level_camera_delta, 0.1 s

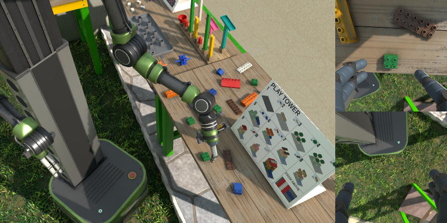R -486 1096 605, 0 100 0, 80 0 -60, 126, tips 0 -75 146, 12 74 147, -12 74 147. L 163 1112 674, 1 100 0, 37 0 -93, 83, tips 0 50 146, 12 -50 147, -12 -49 147. Base. Camera 1942, 0 79 62, 100 0 0

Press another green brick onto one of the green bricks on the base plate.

R500500500500500500500i500500500m500500500 L500535501500500500478t500489500i500512500m500512500 B500500500
